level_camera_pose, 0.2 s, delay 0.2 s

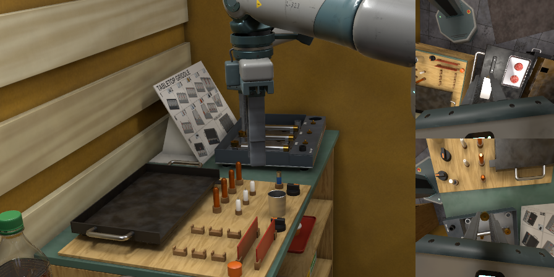R 100 521 1682, 0 100 -1, -83 0 56, 26. L 62 329 908, 0 100 0, 3 0 -100, 28. Base. Camera 1528, -2 31 95, 100 6 0
R525630671500600499417500556026 L516582477500600500503500400028 B500500500

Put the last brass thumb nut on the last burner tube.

R527630706500600500404500528000
